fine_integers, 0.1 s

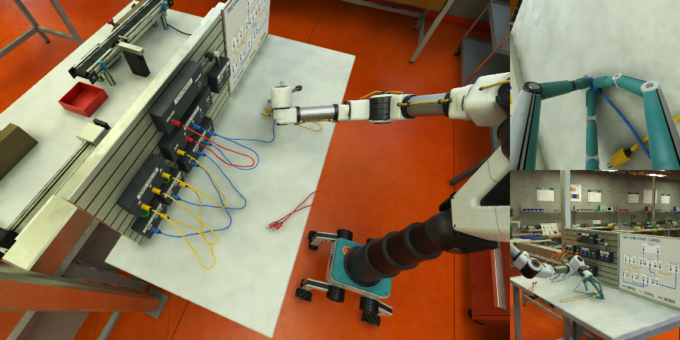R 638 -527 12, 14 -70 -70, -14 68 -72, 8, tips 0 -14 200, 9 -1 196, -9 -2 196. Base. Camera 484 374 899, 14 -47 -87, -95 -31 2
63820,-52691,1237,-2902,28091,-11919,846,0,-1397,19969,888,-144,19580,-870,-203,19600,0,0,0

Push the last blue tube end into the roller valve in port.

63853,-52726,1260,-2899,28087,-11924,1089,0,-1091,19868,-1114,-509,18784,1126,-562,18777,1,4,3
